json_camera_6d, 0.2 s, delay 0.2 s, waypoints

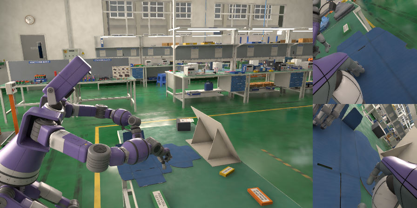R 59 349 1290, 35 90 27, 23 -36 90, 26, tips 16 19 108, 16 75 109, 6 43 73, -10 41 65. L -125 331 1466, 2 97 24, -30 -23 93, 96, tips 15 13 123, 21 -105 124, 4 -106 125, -12 -107 121. Base. Camera 691, -2 -97 -24
{"right": {"position": [0.059, 0.349, 1.290], "rotation": [-0.906, 0.258, 0.336, 0.231, -0.363, 0.903], "gripper": 0.026, "thumb": [0.016, 0.019, 0.108], "index": [0.016, 0.075, 0.109], "middle": [0.006, 0.043, 0.073], "ring": [-0.010, 0.041, 0.065]}, "left": {"position": [-0.125, 0.331, 1.466], "rotation": [-0.954, 0.089, -0.285, -0.298, -0.226, 0.928], "gripper": 0.096, "thumb": [0.015, 0.013, 0.123], "index": [0.021, -0.105, 0.124], "middle": [0.004, -0.106, 0.125], "ring": [-0.012, -0.107, 0.121]}, "base": [0.000, 0.000, 0.000]}

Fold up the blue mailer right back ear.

{"right": {"position": [0.072, 0.368, 1.295], "rotation": [-0.890, 0.279, 0.360, 0.251, -0.361, 0.898], "gripper": 0.029, "thumb": [0.016, 0.016, 0.106], "index": [0.016, 0.077, 0.107], "middle": [0.006, 0.043, 0.074], "ring": [-0.010, 0.040, 0.066]}, "left": {"position": [-0.124, 0.349, 1.470], "rotation": [-0.954, 0.091, -0.285, -0.299, -0.225, 0.927], "gripper": 0.096, "thumb": [0.015, 0.013, 0.123], "index": [0.021, -0.105, 0.124], "middle": [0.003, -0.107, 0.125], "ring": [-0.013, -0.106, 0.122]}, "base": [0.000, 0.000, 0.000]}
